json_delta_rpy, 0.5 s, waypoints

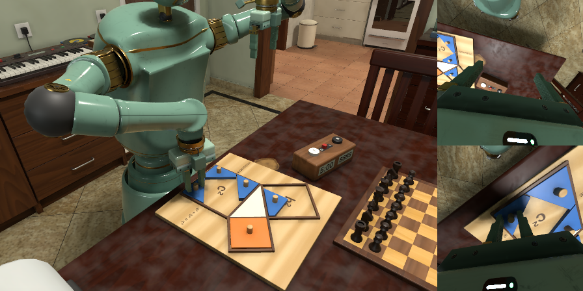R 405 -206 41, 1 1 -100, 36 93 1, 29. L 358 202 302, 0 0 -100, 0 100 0, 110. Base. Camera 869 -689 592, -52 66 -54, 79 61 -1

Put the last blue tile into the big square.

{"right": {"position": {"x": 6.1, "y": 2.6, "z": 17.6}, "rotation": {"roll": -0.2, "pitch": 0.4, "yaw": 0.5}, "grip": 0.41}, "left": {"position": {"x": 0.0, "y": 0.1, "z": 0.1}}, "base": {"forward": 0.1, "left": 0.1, "turn_left": 0.0}}
